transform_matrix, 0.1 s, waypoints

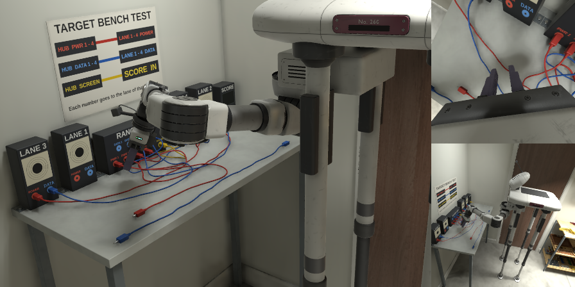R 682 213 938, 33 30 -89, 69 -72 1, 25. Base. Camera -333 999 1450, 61 -71 -35, -77 -63 -7
matrix: 0.645 0.691 0.327 0.682 0.620 -0.723 0.304 0.213 0.446 0.007 -0.895 0.938; gripper: 0.025
base: 0.000 0.000 0.000

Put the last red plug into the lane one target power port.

matrix: 0.354 0.917 0.182 0.617 0.820 -0.398 0.411 0.258 0.449 0.004 -0.893 0.930
